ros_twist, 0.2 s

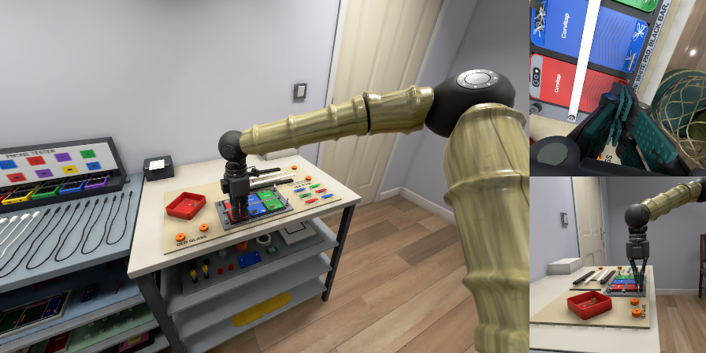R 649 53 51, 0 0 -100, -93 -36 0, 0. Camera 141 -5 475, 87 -4 -50, -5 -100 0

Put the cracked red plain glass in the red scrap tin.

twist: {linear: {x: 0.001, y: 0.004, z: 0.045}, angular: {x: 0.00, y: 0.00, z: 0.00}}
gripper: {position: 0.000}
